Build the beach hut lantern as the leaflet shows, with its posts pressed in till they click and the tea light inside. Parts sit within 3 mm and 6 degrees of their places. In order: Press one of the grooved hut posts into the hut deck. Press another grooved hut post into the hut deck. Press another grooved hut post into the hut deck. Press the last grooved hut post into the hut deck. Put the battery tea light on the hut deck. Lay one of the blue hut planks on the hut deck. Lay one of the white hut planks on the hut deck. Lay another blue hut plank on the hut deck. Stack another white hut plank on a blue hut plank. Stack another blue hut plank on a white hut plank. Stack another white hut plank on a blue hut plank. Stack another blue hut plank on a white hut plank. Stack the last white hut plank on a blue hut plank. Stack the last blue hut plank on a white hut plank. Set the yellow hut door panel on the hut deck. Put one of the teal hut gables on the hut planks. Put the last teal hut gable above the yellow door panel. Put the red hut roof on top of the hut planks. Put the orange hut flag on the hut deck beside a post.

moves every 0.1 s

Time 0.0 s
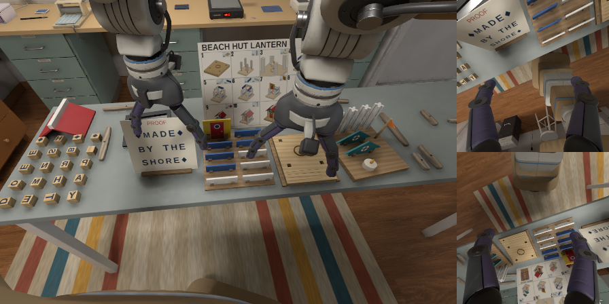C550 R527577314500600501404500528126t500426646i500574647e567496281 L468578331500600501596500472126t500575646i500426647e419494318 E516551

R501501502 L501501502
R500499502e503498500 L501499502e494499500
R500492502e505497504 L501492501e493499503
R501484502e505493505 L502484501e494495506
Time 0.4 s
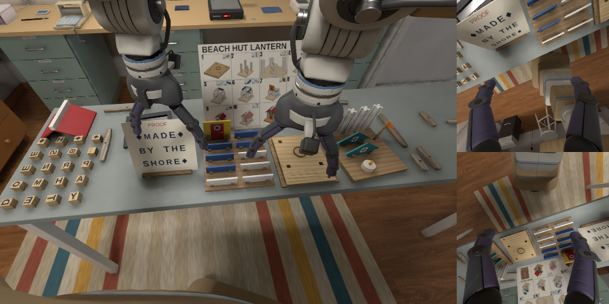C550 R527577314500600501404500528126t500426646i500574647e568499282 L468578331500600501596500472126t500575646i500426647e419498319 E516551

R501478502e504488504 L502478502e495491505
R501475502e502484502 L501474502e495488503
R500478502e501482500 L501478501e496484501
R500481502e501479499 L501481502e497480499
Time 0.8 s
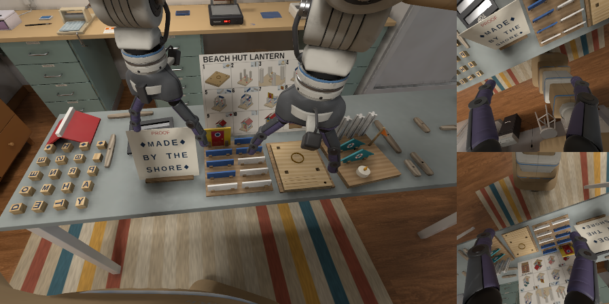C550 R527575315500600501404500528126t500426646i500574647e569502284 L468576331500600501596500472126t500575646i500426647e418502322 E516551

R501482502e502478499 L501481502e497478498
R501485502e503480500 L502485502e496480499
R501492502e503485500 L502492502e496485500
hold
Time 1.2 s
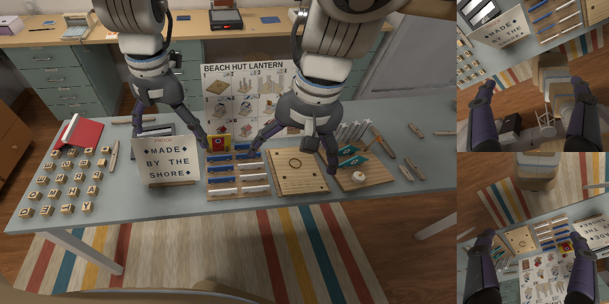C550 R527577315500600501404500528126t500426646i500574647e569503285 L468578332500600501596500472126t500575646i500426647e419503323 E516551

hold
R500501502
L502500501
hold
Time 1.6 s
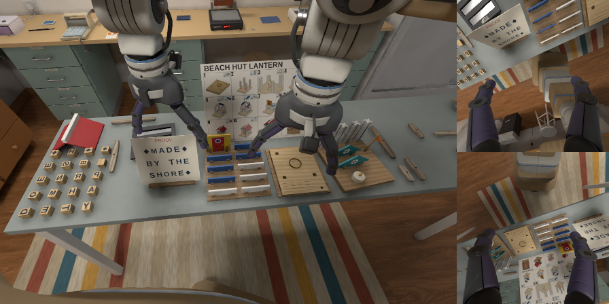C550 R527577315500600501404500528126t500426646i500574647e569502285 L468578331500600501596500472126t500575646i500426647e419502323 E516551

B502499503
B508495511
B516491521
B523488530
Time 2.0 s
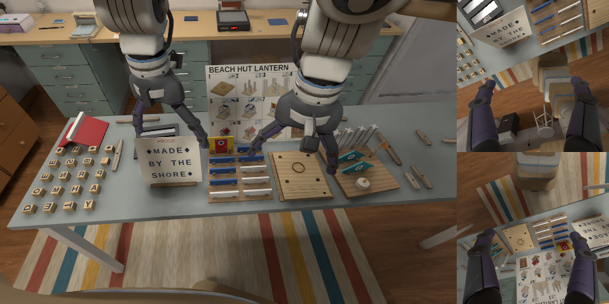C550 R527577316500600501404500528126t500426646i500574647e569503284 L469578332500600501596500472126t500575646i500426647e420503324 E516551

B529485538
B534482545
B539480550
B542479554
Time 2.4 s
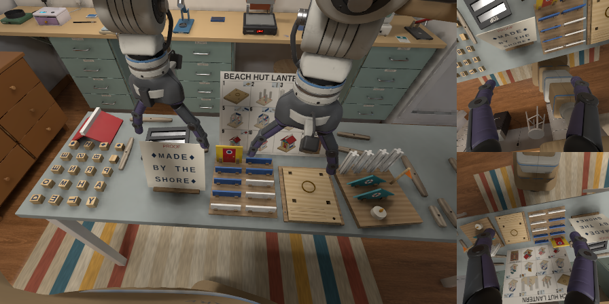C550 R527577315500600501404500528126t500426646i500574647e568503282 L468578332500600501596500472126t500575646i500426647e419503323 E516551

B542478556
B542478555
B540480552
B538481549
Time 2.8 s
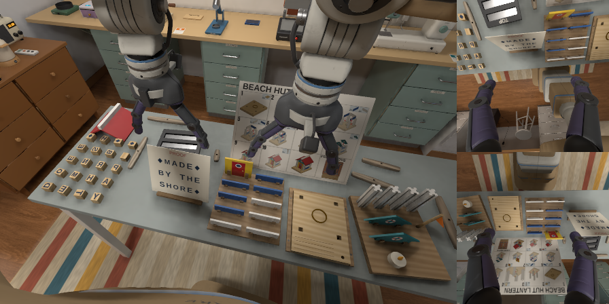C550 R527577315500600501404500528126t500426646i500574647e568502285 L468578331500600501596500472126t500575646i500426647e418502323 E516551

B532483542
B526486534
B520490525
B514493517
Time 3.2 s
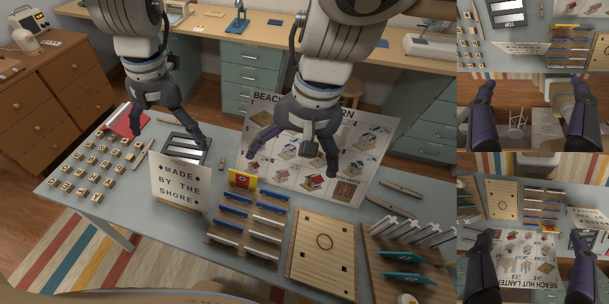C551 R526578312500600500404500528126t500426646i500574647e567502278 L467579328500600500596500472126t500575646i500426647e416502316 E516551

hold
hold
R500500496
hold
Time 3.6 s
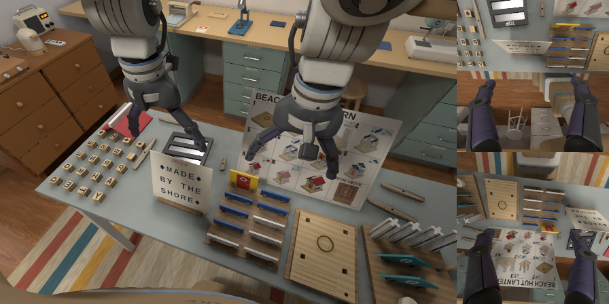C551 R526577311500600501404500528126t500426646i500574647e569502281 L467578328500600501596500472126t500575646i500426647e416502318 E516551

L501502501
hold
hold
hold
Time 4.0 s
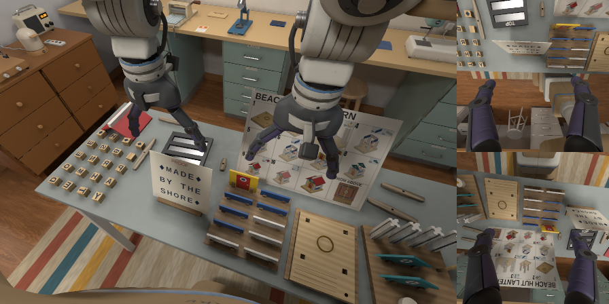C551 R526577311500600500404500528126t500426646i500574647e568502280 L467578328500600500596500472126t500575646i500426647e416502318 E516551

E492500
E470499
E438497
E405495
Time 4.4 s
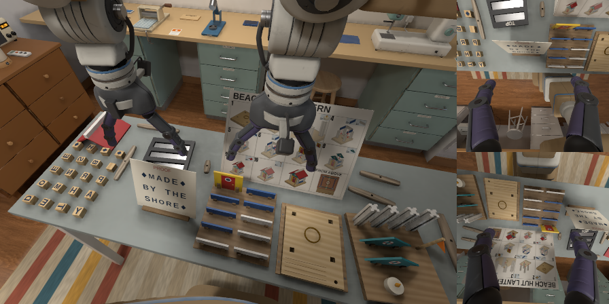C550 R513577315500600500401500513126t500426646i500574647e560502291 L453578322500600500599500487126t500575646i500426647e404502304 E507550

E379494
E366493
E368493
E385494
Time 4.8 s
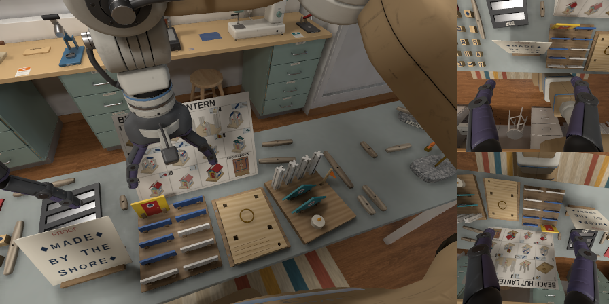C549 R468578310500600500409500458126t500426646i500574647e520503315 L413579284500600500591500542126t500575646i500426647e381503243 E475549

E415496
hold
hold
hold
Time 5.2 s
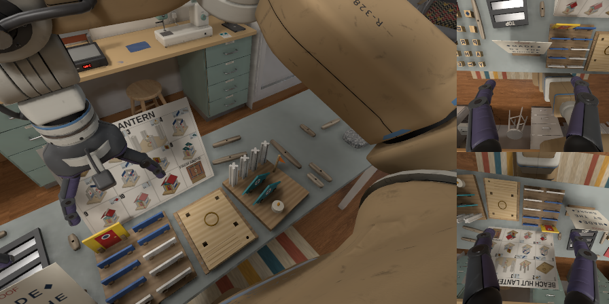C548 R451578301500600500421500439126t500426646i500574647e502503317 L403579264500600500579500561126t500575646i500426647e381503217 E462548

hold
hold
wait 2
R510508510500494500500t500508500i500492500e509497509
R520516521500487500500t500512500i500488500e520494518
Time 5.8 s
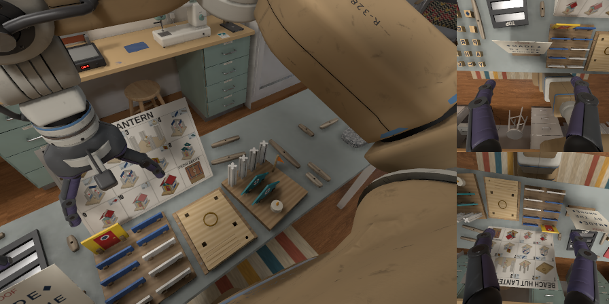C548 R452579303500600500423500436126t500427646i500572647e503503319 L403579264500600500579500561126t500575646i500426647e382503216 E462548

R527521528500480500500t500511500i500489500e526491520
R530523532500475500500t500509499i500490499e528493520
R531523533500472500500t500506500i500489500e528499522
R530524532500472500500t500505500i500489500e526508524
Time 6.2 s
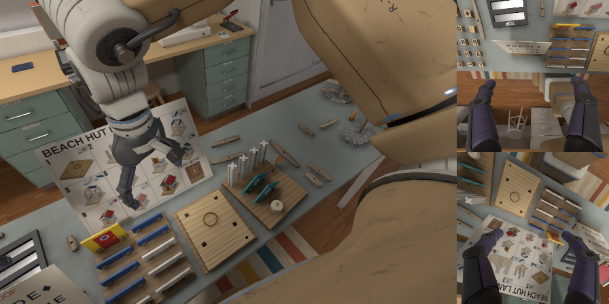C548 R464589316500600500451500413099t500441646i500557647e514500328 L403579263500600500579500561126t500575646i500426647e381503216 E462548

R531525533500472500500t500506500i500488500
R531525534500472500500t500507500i500489500
R530523533500472500500t500507500i500489500
R531524534501472500500t500508500i500488500
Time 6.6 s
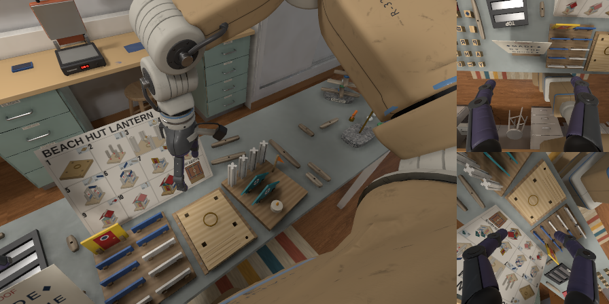C548 R477599331499600499491499400079t500449646i500544647e526505338 L403579263500600500579500561126t500575646i500426647e381503216 E462548

R530524533501472500500t500508500i500488500
R530524533501471500500t500508500i500488500e525517515
R530524533501472500500t500508500i500495500e526525516
R530524533500472500500t500508500i500495500e524525513
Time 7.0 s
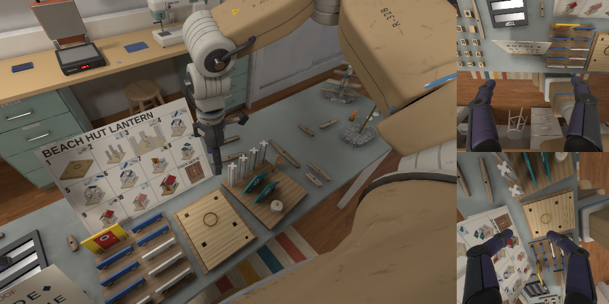C548 R488608344499600500528500404058t500457646i500532647e538514345 L403579263500600500579500561126t500575646i500426647e381503216 E462548

R529525532500472500500t500512500e521525510
R527526530501475500500t500502500i500495499e517520507
R521527522501483500500t500510498i500482495e511518505
R514526514501491500500t500503499i500495499e506521504
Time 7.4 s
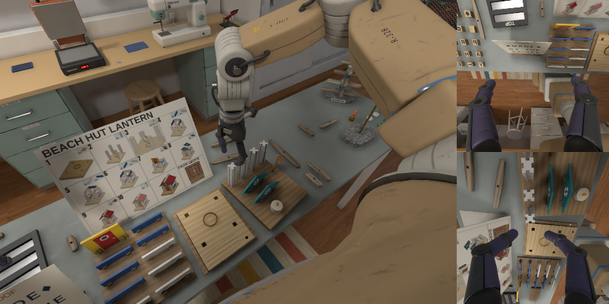C548 R500619358500600499561499421045t500466646i500528646e546523348 L403579263500600500579500561126t500575646i500426647e381503216 E462548

R506516506t500513497i500486496e504517503
Rt500501501i500509502e501506501
R501501499501500500500
hold
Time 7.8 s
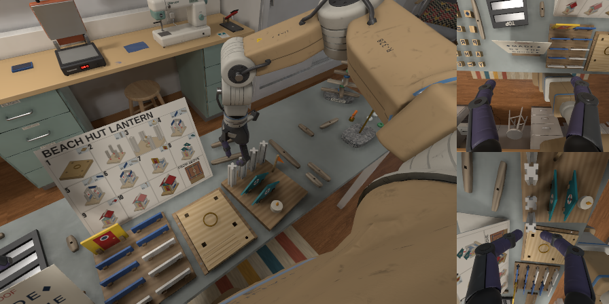C548 R503625361500600499565500424029t500474645i500520645e548527349 L403579263500600500579500561126t500575646i500426647e381503216 E462548

R500500499i500505501
hold
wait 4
R500501498
hold
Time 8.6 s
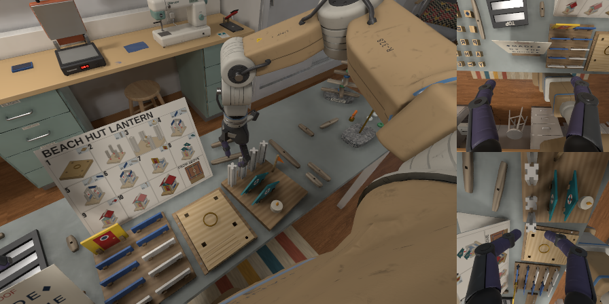C548 R503625361500600500565500424039t500472646i500528646e548527349 L403579263500600500579500561126t500575646i500426647e381503216 E462548

R501501498
hold
hold
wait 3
R499508499500499500500
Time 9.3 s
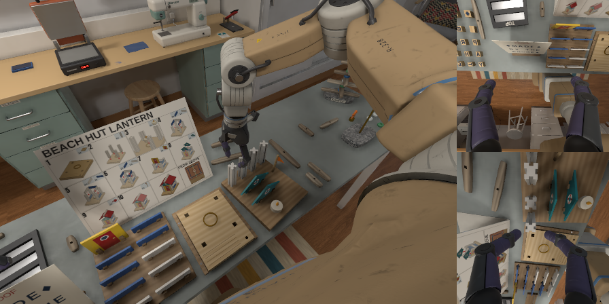C548 R503625361500600500565500424039t500472646i500528646e548527349 L403579263500600500579500561126t500575646i500426647e381503216 E462548

R497515500
R498517501500499500500
R499515500
R500514499
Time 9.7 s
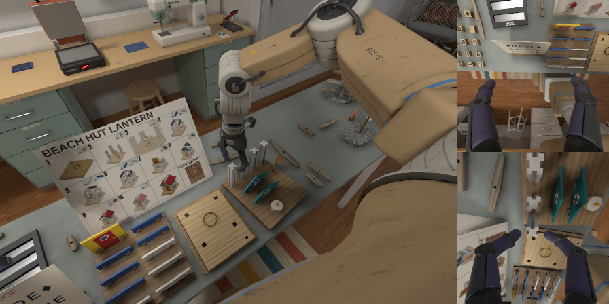C548 R502632361500600499566499425039t500472646i500528646e545531349 L403579263500600500579500561126t500575646i500426647e381503216 E462548

R501513499t500505500i500495500
R501514499
R500513499t500505500
R500508499t500505500i500495500
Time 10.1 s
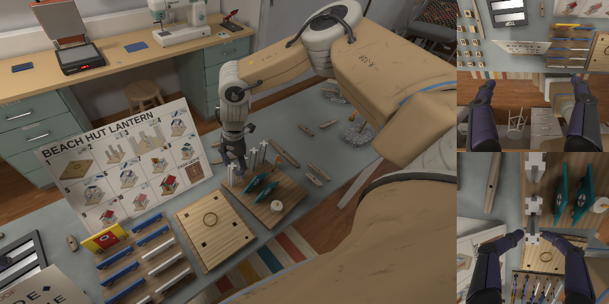C548 R502637361500600499566499425030t500477646i500523646e544535349 L403579263500600500579500561126t500575646i500426647e381503216 E462548

Rt500505500i500496500
Rt500505500i500496500
Rt500505500i500496500
Rt500505500i500496500
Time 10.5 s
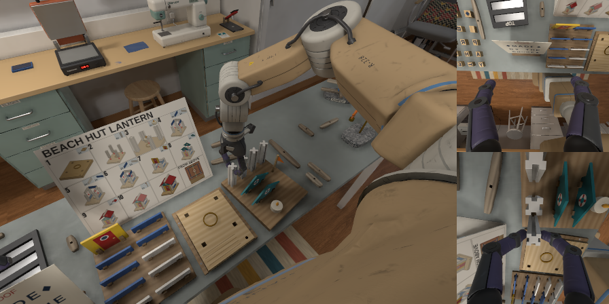C548 R501637361500600500566500425020t500482646i500519646e544535349 L403579263500600500579500561126t500575646i500426647e381503216 E462548

Rt500505500i500496500
Rt500506498i500491497
Rt500515493i500477490
Rt500523487i500465480
Rt500524486i500463478
Rt500524487i500463479
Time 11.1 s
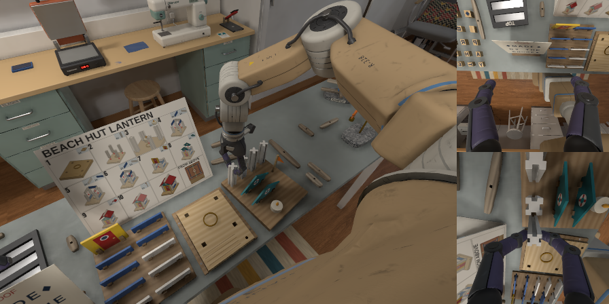C548 R501637361500600500566500425014t500487645i500517646e544535349 L403579263500600500579500561126t500575646i500426647e381503216 E462548

hold
hold
R501485498
R500469496
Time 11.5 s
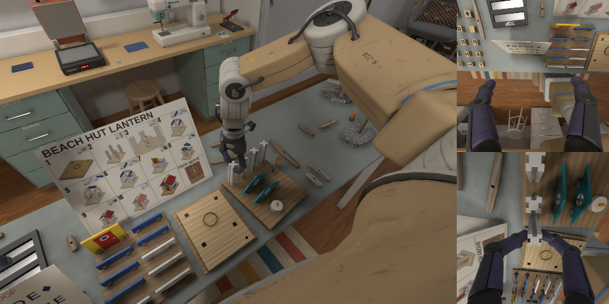C548 R501633361500600500566500425014t500487645i500517646e545534349 L403579263500600500579500561126t500575646i500426647e381503216 E462548

R496465487
R491471475500501500500e494479497
R486485463500503499500
R482498455500504499500
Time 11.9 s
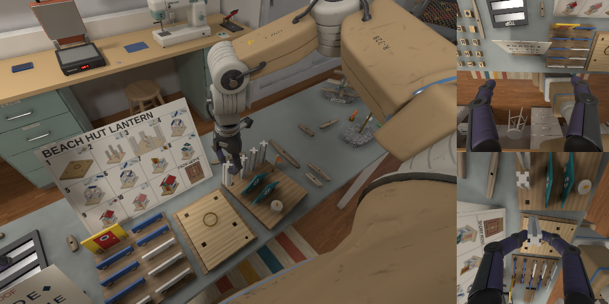C548 R497623351500600500564500424014t500487645i500517646e544526349 L403579263500600500579500561126t500575646i500426647e381503216 E462548

R480505451500504500500
R480506450499504500500
R480506449499504500500
R481506451500503500500
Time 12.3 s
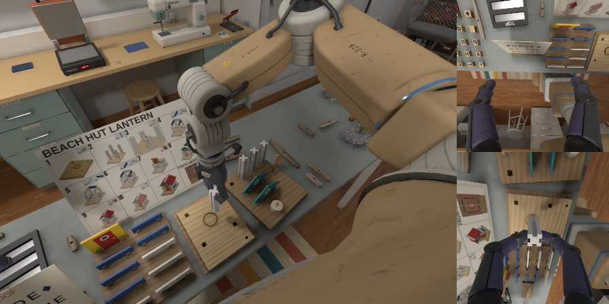C548 R487625327500600500559500420014t500487645i500517646e531529346 L403579263500600500579500561126t500575646i500426647e381503216 E462548

R481507451500503500500
R483509455499504501500
R487515465499503501500e473510487
R492518478
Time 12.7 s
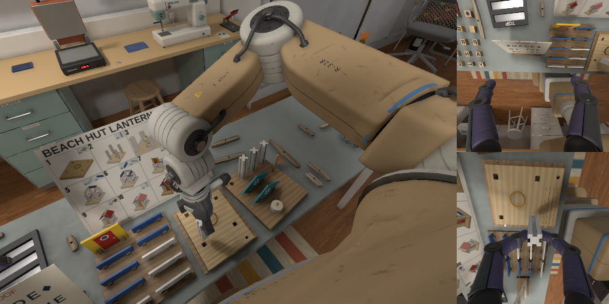C548 R481630311500600500556500417014t500487645i500517646e517533341 L403579263500600500579500561126t500575646i500426647e381503216 E462548

R496513490
hold
hold
hold
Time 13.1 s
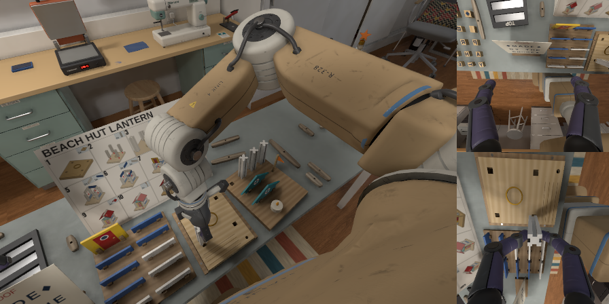C548 R480632309500600500556500417014t500487645i500517646e514535339 L403579263500600500579500561126t500575646i500426647e381503216 E462548

hold
hold
hold
R502501500
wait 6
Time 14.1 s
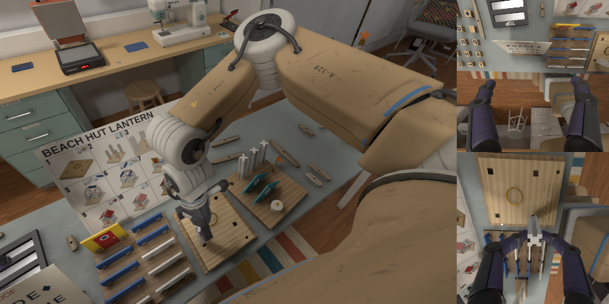C548 R480632309500600500556500417014t500487645i500517646e515535339 L403579263500600500579500561126t500575646i500426647e381503216 E462548

R500503499499500499500
R500505498498500498500
hold
R501502499
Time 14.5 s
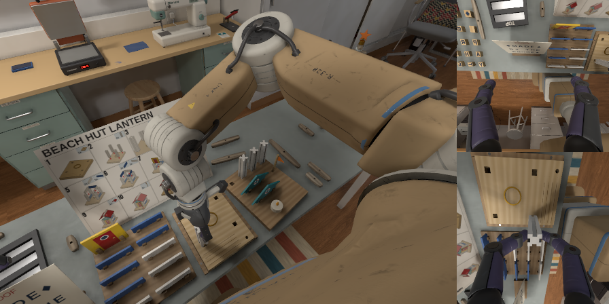C548 R480633309502600498556497417014t500487645i500517646e514536339 L403579263500600500579500561126t500575646i500426647e381503216 E462548

hold
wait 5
R502501499
hold
R502502500
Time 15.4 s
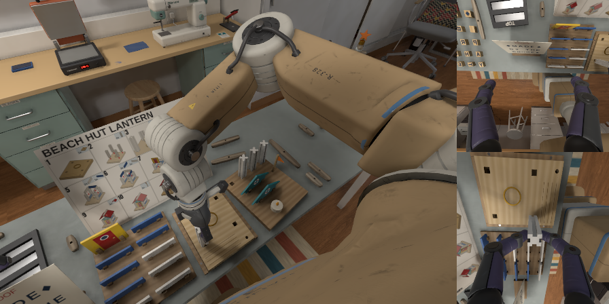C548 R480633309501600498556497417014t500487645i500517646e514536339 L403579263500600500579500561126t500575646i500426647e381503216 E462548

R501504500500500499500
R501505499
R501505499
R501505499
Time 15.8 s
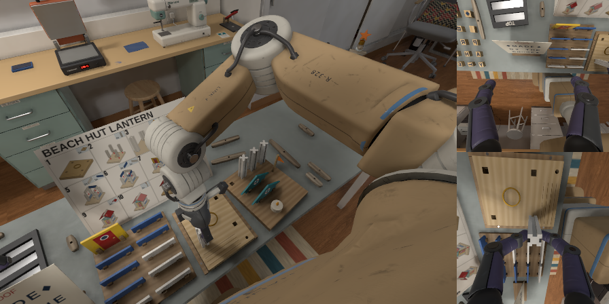C548 R480635309503600498556497417014t500487645i500517646e514538339 L403579263500600500579500561126t500575646i500426647e381503216 E462548

R501505499
R500505499
R500505499
hold
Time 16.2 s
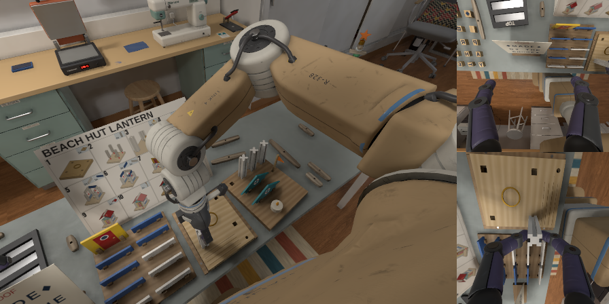C548 R480636309503600498556497417014t500487645i500517646e513539339 L403579263500600500579500561126t500575646i500426647e381503216 E462548

hold
hold
R501503500
R501507500
R501509499
